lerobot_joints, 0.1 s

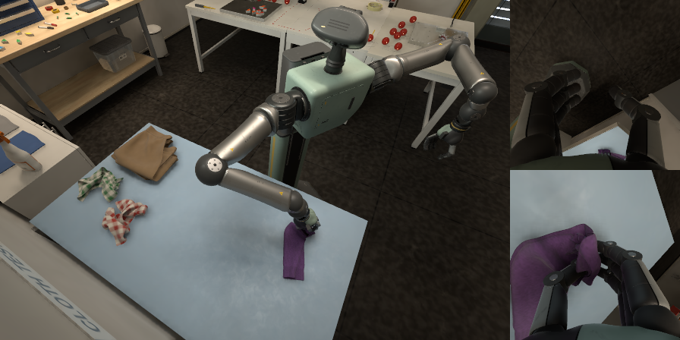R joints 96 73 -124 129 -46 -4 60, 378 -236 837, 7 39 -92, 19 90 39, 6, tips 0 -12 145, 23 4 146, 0 11 149, -23 3 146. L joints 146 73 -143 121 -84 12 -62, 406 420 994, 0 0 -100, 97 -23 0, 43, tips 0 31 145, 23 -30 146, 0 -30 147, -23 -30 147. Torso joints 727. Base. Camera 649 -659 1824, -53 29 -80, 48 88 0
{"right_j1.pos": 96.3, "right_j2.pos": 73.2, "right_j3.pos": -123.7, "right_j4.pos": 128.6, "right_j5.pos": -46.2, "right_j6.pos": -3.9, "right_j7.pos": 60.1, "right_grip.pos": 4, "right_thumb_x.pos": 0.0, "right_thumb_y.pos": -12.2, "right_thumb_z.pos": 145.1, "right_index_x.pos": 23.0, "right_index_y.pos": 4.1, "right_index_z.pos": 146.2, "right_middle_x.pos": 0.0, "right_middle_y.pos": 11.0, "right_middle_z.pos": 149.0, "right_ring_x.pos": -23.0, "right_ring_y.pos": 2.9, "right_ring_z.pos": 145.9, "left_j1.pos": 146.0, "left_j2.pos": 73.4, "left_j3.pos": -143.3, "left_j4.pos": 120.8, "left_j5.pos": -84.0, "left_j6.pos": 12.4, "left_j7.pos": -62.1, "left_grip.pos": 34, "left_thumb_x.pos": 0.0, "left_thumb_y.pos": 31.4, "left_thumb_z.pos": 145.0, "left_index_x.pos": 23.0, "left_index_y.pos": -29.6, "left_index_z.pos": 146.3, "left_middle_x.pos": 0.0, "left_middle_y.pos": -29.8, "left_middle_z.pos": 146.8, "left_ring_x.pos": -23.0, "left_ring_y.pos": -29.7, "left_ring_z.pos": 146.5, "t1.pos": 727.2, "forward.pos": 0.0, "left.pos": 0.0, "turn_left.pos": 0.0}

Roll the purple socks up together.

{"right_j1.pos": 94.6, "right_j2.pos": 78.9, "right_j3.pos": -123.9, "right_j4.pos": 126.2, "right_j5.pos": -41.1, "right_j6.pos": 3.6, "right_j7.pos": 50.0, "right_grip.pos": 0, "right_thumb_x.pos": 0.0, "right_thumb_y.pos": -1.4, "right_thumb_z.pos": 140.7, "right_index_x.pos": 23.0, "right_index_y.pos": 0.4, "right_index_z.pos": 144.5, "right_middle_x.pos": 0.0, "right_middle_y.pos": -0.1, "right_middle_z.pos": 144.7, "right_ring_x.pos": -23.0, "right_ring_y.pos": -0.2, "right_ring_z.pos": 144.6, "left_j1.pos": 145.9, "left_j2.pos": 73.3, "left_j3.pos": -143.3, "left_j4.pos": 120.7, "left_j5.pos": -83.9, "left_j6.pos": 12.4, "left_j7.pos": -62.0, "left_grip.pos": 35, "left_thumb_x.pos": 0.0, "left_thumb_y.pos": 31.5, "left_thumb_z.pos": 144.9, "left_index_x.pos": 23.0, "left_index_y.pos": -29.8, "left_index_z.pos": 146.3, "left_middle_x.pos": 0.0, "left_middle_y.pos": -29.6, "left_middle_z.pos": 146.1, "left_ring_x.pos": -23.0, "left_ring_y.pos": -29.4, "left_ring_z.pos": 146.0, "t1.pos": 727.2, "forward.pos": -0.1, "left.pos": -0.1, "turn_left.pos": 0.0}
